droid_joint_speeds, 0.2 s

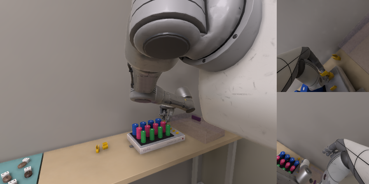R joints 91 72 -46 122 -95 99 -111, 485 -180 530, 0 0 -100, 100 0 0, 104, tips 9 -10 133, 25 112 135, 7 113 135, -11 113 131. L joints 68 -4 -91 60 27 -81 92, 656 -165 72, 7 22 -97, -100 -3 -8, 0, tips 17 -39 134, 18 -61 135, 7 -49 68, -11 -46 61. Torso joints 826. Base. Camera -109 379 466, 88 -42 -21, -43 -90 -2

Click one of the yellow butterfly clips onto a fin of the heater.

[-0.01, 0.00, 0.00, -0.03, 0.00, -0.01, -0.03, 0.00, 0.000, 0.000, 0.000, 0.000, 0.000, 0.000, 0.000, 0.000, 0.000, 0.000, 0.000, 0.000, 0.12, -0.07, -0.39, -0.17, 0.29, 0.25, 0.22, 1.00, 0.010, -0.082, -0.041, 0.015, 0.081, -0.045, 0.000, 0.000, 0.000, 0.000, 0.000, 0.005, -0.006, 0.000, 0.000, 0.00]
